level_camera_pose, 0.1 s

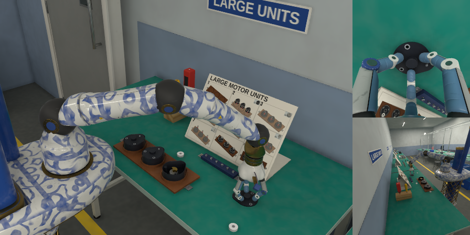R 257 851 898, -1 100 0, -86 -1 51, 35, tips 0 -25 147, 22 13 147, -22 12 147. Base. Camera 871, 0 51 86, 100 -1 0
R564713475499600500414499551035t500500500i500500500m500500500 B500500500

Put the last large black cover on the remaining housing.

R564713475499600501414499551025t500505500i495497500m504498500
